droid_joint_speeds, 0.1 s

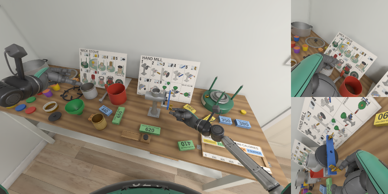R joints -10 39 -16 102 102 -22 41, 450 -144 158, 27 96 0, 84 -23 -50, 21, tips 15 24 124, 14 76 126, 7 44 75, -10 40 66, -21 39 60. L joints -16 53 20 134 37 -56 94, 469 301 367, 58 -58 -57, -71 -70 -1, 96, tips 15 12 123, 21 -106 124, 4 -106 125, -13 -107 122, -28 -104 102. Torso joints 447. Base. Head 0 46. Camera 82 0 648, 70 0 -72, 0 -100 0

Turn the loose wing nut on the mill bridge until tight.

[-0.09, 0.14, 0.00, 0.21, -0.13, 0.10, 0.24, 0.81, 0.000, 0.000, 0.000, 0.003, -0.014, -0.004, 0.000, 0.000, 0.000, 0.000, 0.000, 0.000, 0.000, 0.000, 0.000, -0.01, -0.01, 0.01, 0.01, 0.00, 0.00, 0.00, 0.00, 0.000, 0.000, 0.000, 0.000, 0.000, 0.000, 0.000, 0.000, 0.000, 0.000, 0.000, 0.000, 0.000, 0.000, 0.000, 0.000, 0.000, 0.000, 0.00, 0.00, 0.00]
